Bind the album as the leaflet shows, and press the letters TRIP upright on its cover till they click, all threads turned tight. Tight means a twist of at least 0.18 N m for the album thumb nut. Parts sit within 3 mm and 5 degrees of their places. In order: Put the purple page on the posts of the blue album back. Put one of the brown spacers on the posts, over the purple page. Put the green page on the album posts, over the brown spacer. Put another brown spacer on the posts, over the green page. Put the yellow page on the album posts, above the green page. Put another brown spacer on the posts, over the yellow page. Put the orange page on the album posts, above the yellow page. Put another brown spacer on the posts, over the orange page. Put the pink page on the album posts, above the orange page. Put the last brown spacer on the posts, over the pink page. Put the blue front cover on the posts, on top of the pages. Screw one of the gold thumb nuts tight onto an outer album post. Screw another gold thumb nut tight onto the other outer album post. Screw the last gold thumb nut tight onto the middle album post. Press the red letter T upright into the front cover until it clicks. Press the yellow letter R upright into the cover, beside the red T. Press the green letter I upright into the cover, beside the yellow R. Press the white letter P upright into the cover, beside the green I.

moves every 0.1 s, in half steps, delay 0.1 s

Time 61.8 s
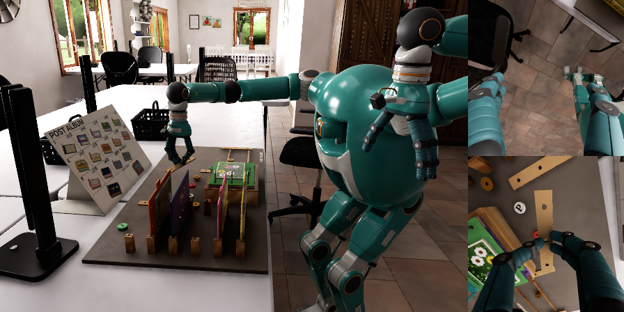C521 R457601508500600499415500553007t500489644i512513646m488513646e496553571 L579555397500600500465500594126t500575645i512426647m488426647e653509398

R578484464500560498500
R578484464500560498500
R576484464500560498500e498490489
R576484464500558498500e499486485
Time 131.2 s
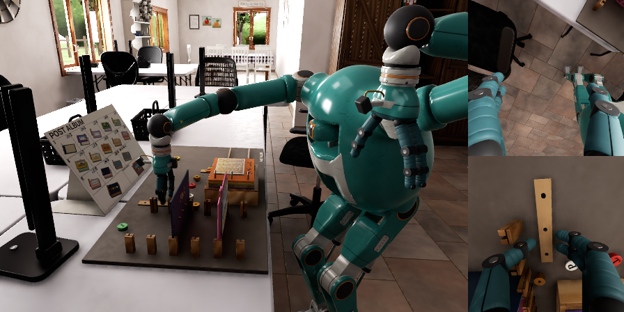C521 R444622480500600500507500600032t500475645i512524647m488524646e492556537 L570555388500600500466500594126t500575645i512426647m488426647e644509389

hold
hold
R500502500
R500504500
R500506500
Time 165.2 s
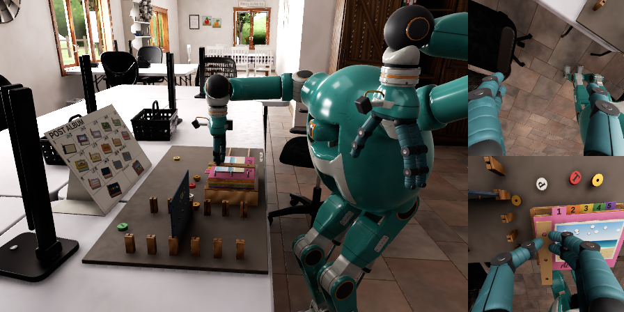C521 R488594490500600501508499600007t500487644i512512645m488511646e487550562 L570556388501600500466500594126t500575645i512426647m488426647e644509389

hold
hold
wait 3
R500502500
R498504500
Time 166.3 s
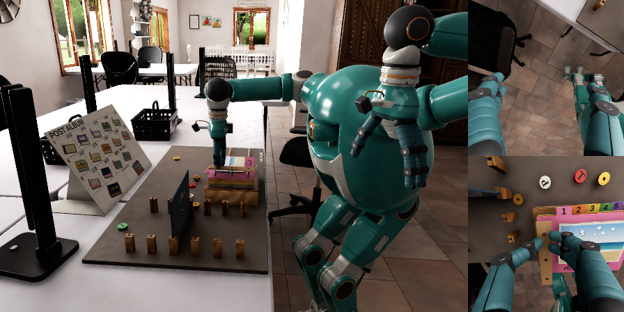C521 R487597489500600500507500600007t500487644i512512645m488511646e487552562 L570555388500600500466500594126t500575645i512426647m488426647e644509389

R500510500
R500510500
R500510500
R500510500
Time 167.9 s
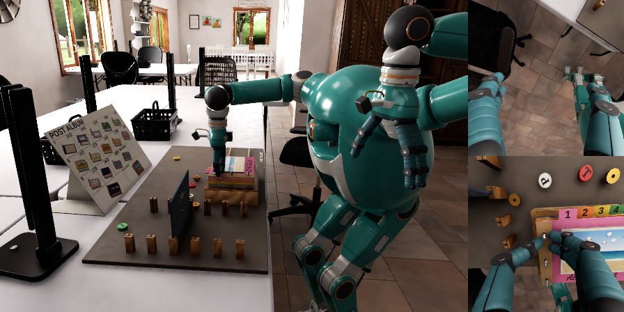C521 R487603489500600500507500600007t500487644i512512645m488511646e487555563 L570555388500600500466500594126t500575645i512426647m488426647e644509389

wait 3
Rt500510496i500494498m500492497
Rt500502499i500501500m500500499
Rt500493501i500508501m500508500
Rt500489501i500511501m500511500
Rt500487502m500511501
hold
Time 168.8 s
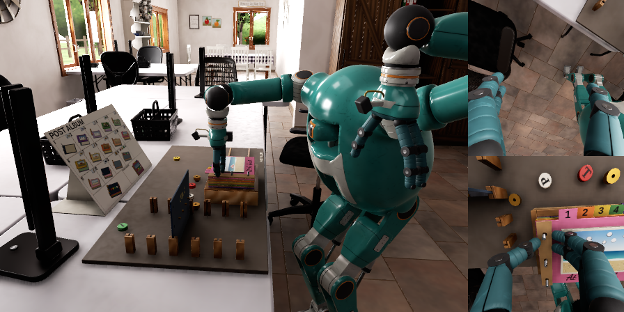C521 R487603489500600500507500600024t500479645i512520646m488520646e487555563 L570555388500600500466500594126t500575645i512426647m488426647e644509389

Rt500497500m500503500
Rm500501500
Rt500501500
Rt500501500
R500498500
R500496500
R500490500500498500500
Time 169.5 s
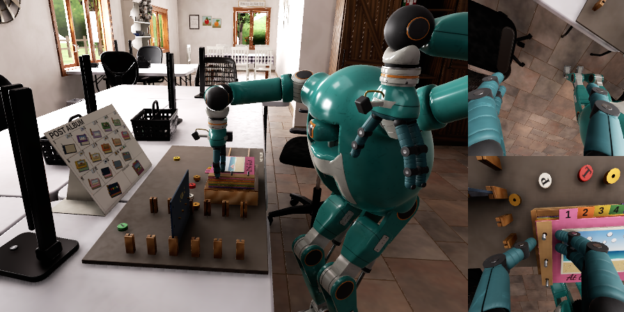C521 R487603489500600500507500600029t500476646i512522646m488522646e487555563 L570555388500600500466500594126t500575645i512426647m488426647e644509389

R500482500498496500500
R496472499494492501500
R492468498487484501500
R486468497479472503500
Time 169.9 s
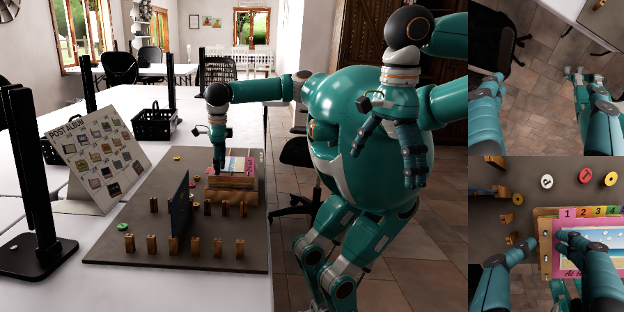C521 R487598489500600497502503600029t500476646i512523646m488522646e487552565 L570555388500600500466500594126t500575645i512426647m488426647e644509389

R483474494472462508500
R481480494467458511500
R479484493464454512500
R479484495464454516500
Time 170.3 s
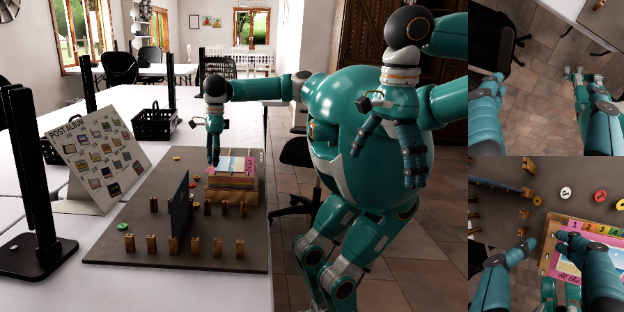C521 R483593487498597475473523594029t500476646i512523646m488522646e488554575 L570555388500600500466500594126t500575645i512426647m488426647e644509389

R479484495465456521500
R479486493464456523500
R477488493463458527500
R477492493465460529500
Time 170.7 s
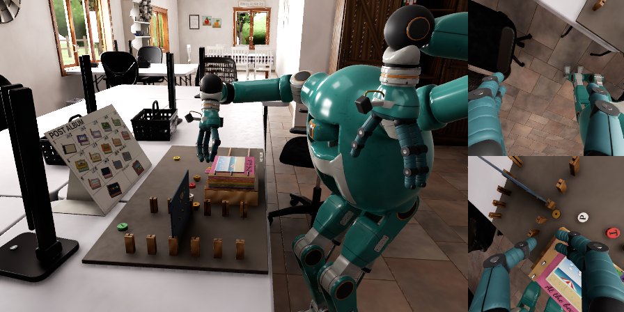C521 R478589485497586450440538570029t500476646i512523646m488522646e492559587 L570555388500600500466500594126t500575645i512426647m488426647e644509389

R477498493464462533500
R477504491463464535500
R477508491465466537500
R477512491466468542500
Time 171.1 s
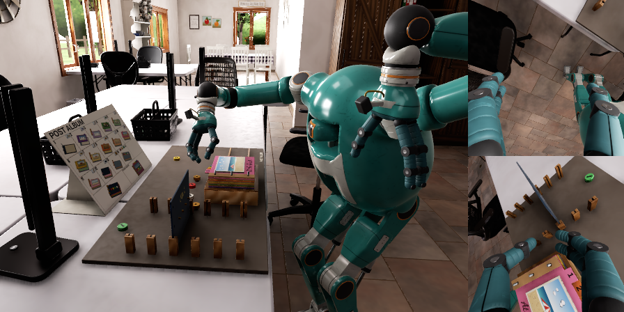C521 R473589483495569428415535540029t500476646i512523646m488522646e496566595 L570555388500600500466500594126t500575645i512426647m488426647e644509389

R477514491466470544500
R480512489466474542500
R481512485471480539500
R484514482476486532500
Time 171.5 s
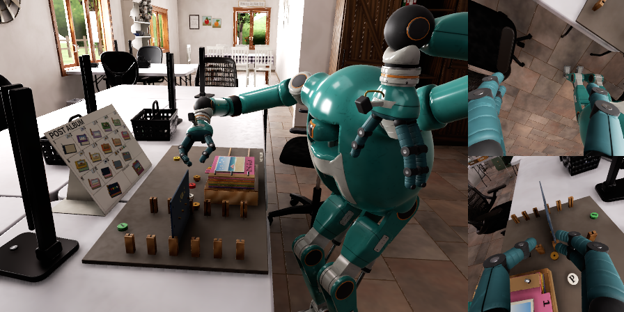C521 R469591480494548412402513514029t500476646i512523646m488522646e502577599 L570555388500600500466500594126t500575645i512426647m488426647e644509389

R489514477485492521500
R495510478491496512500
R498508483
R500504492
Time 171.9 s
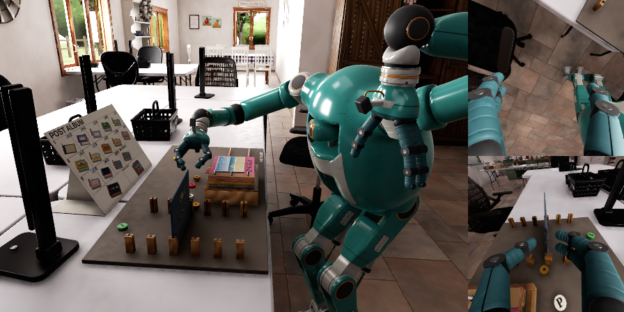C521 R467593475493538408400500507029t500476646i512523646m488522646e503583595 L570555388500600500466500594126t500575645i512426647m488426647e644509389

R501500496
hold
R500500500500498500500
hold
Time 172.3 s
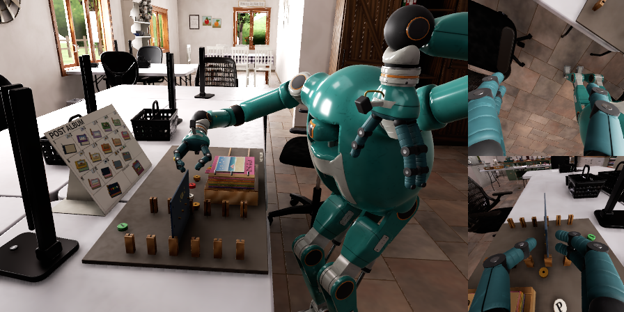C521 R467593475493538408400500507029t500476646i512523646m488522646e503583595 L570555388500600500466500594126t500575645i512426647m488426647e644509389

hold
R498502498t500504500i500497500m500496500
R499504494t500505500i500496500
R498506489t500505500m500496500
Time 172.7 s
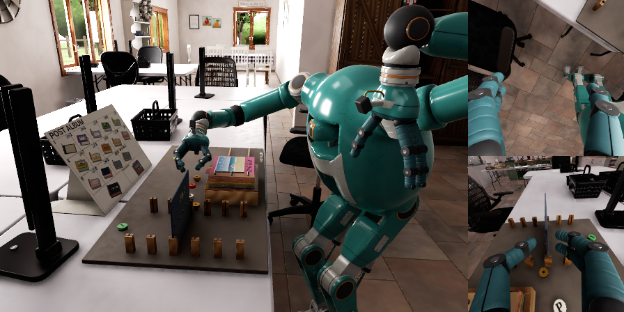C521 R467594474494538408400500507026t500478645i512522646m488521646e503583594 L570555388500600500466500594126t500575645i512426647m488426647e644509389

R499506485t500504500i500496500m500496500
R499508479t500502499i500499500m500499500
R499510475t500507498i500496499m500495499
R497510475t500502499i500499500m500499500
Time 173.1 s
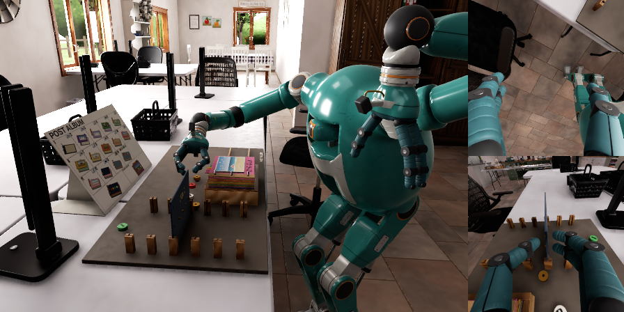C521 R466595471494538408400500506018t500482645i512518646m488517646e502584590 L570555388500600500466500594126t500575645i512426647m488426647e644509389

R497510477t500507498i500496499m500495499
R499510479t500497501i500500501m500501501
R500506484
R499504487
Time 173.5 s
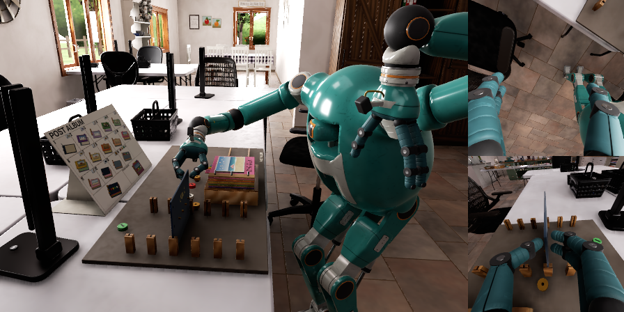C521 R466597466494538408400500506012t500486644i512516646m488515646e501586586 L570555388500600500466500594126t500575645i512426647m488426647e644509389

hold
R500502498
hold
hold
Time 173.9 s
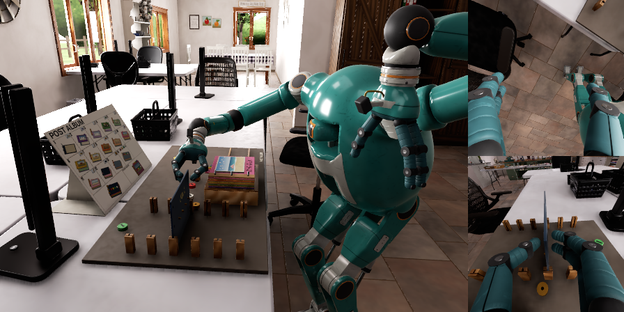C521 R466598464494538408400500507016t500483645i512517647m488516647e501586585 L570555388500600500466500594126t500575645i512426647m488426647e644509389

hold
Rt500504500i500495500m500494500
hold
Ri500495500
Rt500504501i500495500m500494500
Rt500504501i500495500m500494500
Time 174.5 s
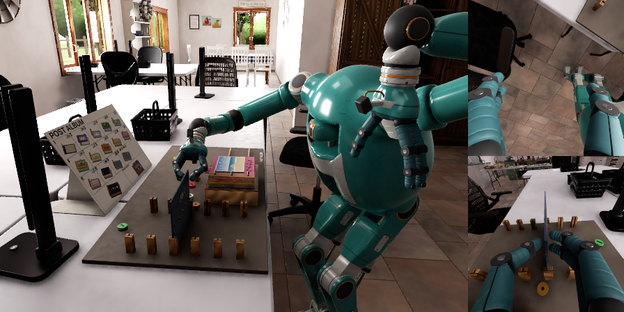C521 R466598464494538408400500507008t500486645i512512647m488511647e501586585 L570555388500600500466500594126t500575645i512426647m488426647e644509389

Rt500504500i500495500m500494500
Rt500506500i500495500
Rt500507497i500496498m500494497
Rt500519490i500487493m500484492
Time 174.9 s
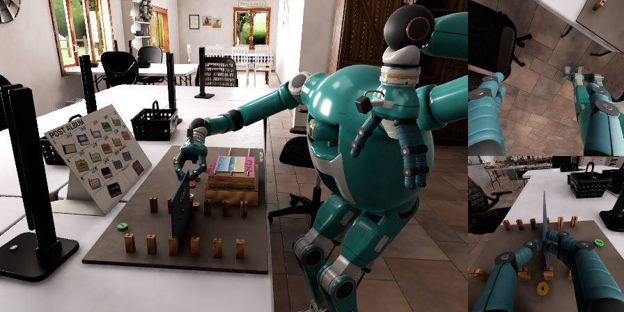C521 R466598465494538408400500507000t500490646i512507647m488507648e501586586 L570555388500600500466500594126t500575645i512426647m488426647e644509389

Rt500529480i500478487m500475485
R500496500t500531478i500476486m500473484
R500488500t500531479i500476486m500473484
R500472500
R500454500
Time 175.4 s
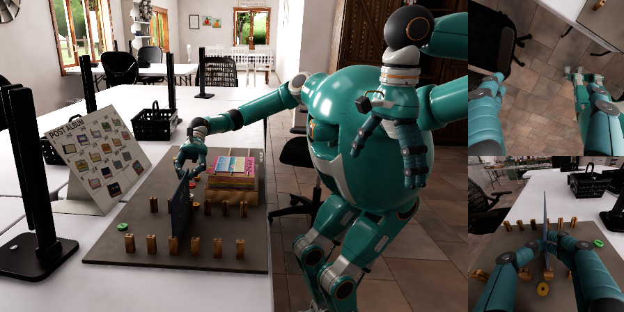C521 R466595464494538408400500507000t500492645i512507646m488507647e500585586 L570555388501600500466500594126t500575645i512426647m488426647e644509389

R501438506
R501428515
R502426529
R504428544
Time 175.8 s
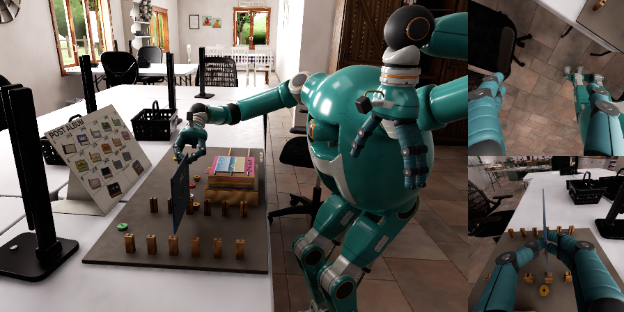C521 R466581468494538408400500507000t500492645i512507646m488506646e498577588 L570555388500600500466500594126t500575645i512426647m488426647e644509389

R505432561
R506442575
R507454586498500498500e526466574
R508468594497500493500e536472578
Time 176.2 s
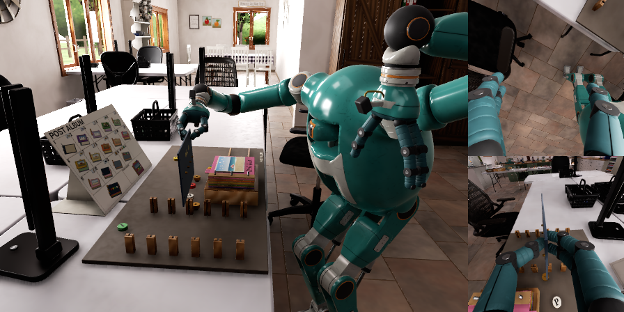C521 R467568483493538408400501507000t500492645i512507646m488506647e501569602 L570555388500600500466500594126t500575645i512426647m488426647e644509389

R507478596498500491500
R507488596498500489500
R509494588496502483500
R513504577494502470500
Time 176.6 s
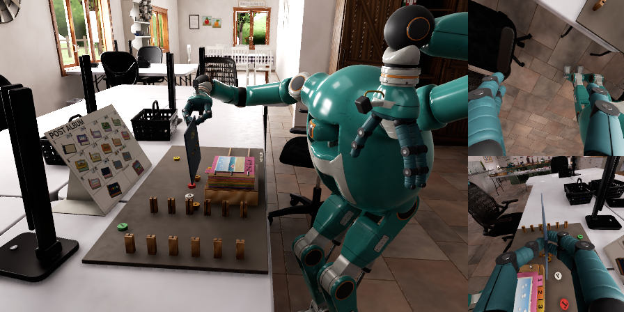C521 R469565503496537407401510508000t500492645i512507646m488506647e511566617 L570555388500600500466500594126t500575645i512426647m488426647e644509389

R517510563493504459500
R519518551493506449500
R523522542495506441500
R524524538496504438500
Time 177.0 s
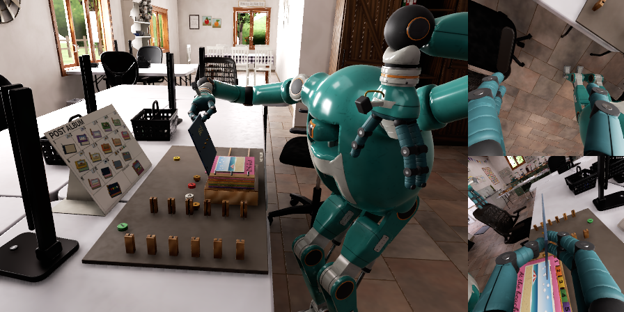C521 R474568515504533406411544511000t500492645i512507646m488506647e519567625 L570555388500600500466500594126t500575645i512426647m488426647e644509389

R525524536496504438500
R525524536498504438500
R525524536500502438500e524496520
R525522536501500439500
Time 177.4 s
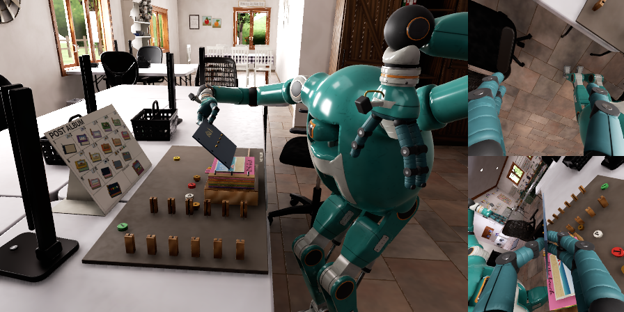C521 R480573523516527405441580513000t500492645i512507646m488506647e525567629 L570555388500600500466500594126t500575645i512426647m488426647e644509389

R523524534503500441500
R522528532504500446500
R519534525503498451500
R516536520503498460500
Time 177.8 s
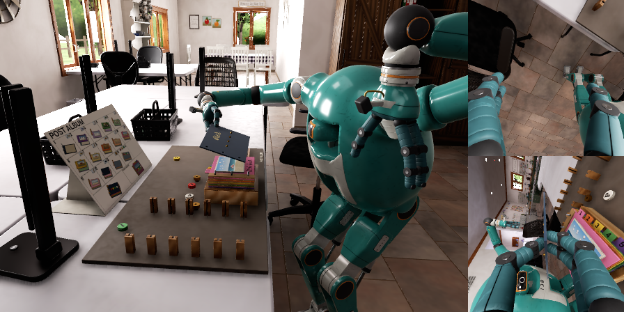C521 R485579530525521406477596515000t500492645i512507646m488506647e528567632 L570555388500600500466500594126t500575645i512426647m488426647e644509389

R513538513504498466500
R510536508504498474500
R507530506502500480500
R505520503503500488500
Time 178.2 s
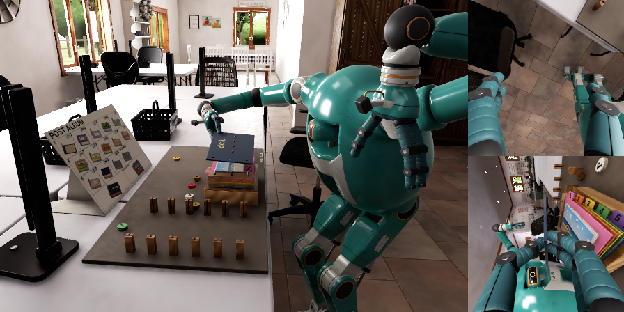C521 R487586532530518406497598518000t500492645i512507646m488506647e529570632 L570555388500600500466500594126t500575645i512426647m488426647e644509389

R503512503501500494500
Rt500530480m500472483
hold
hold
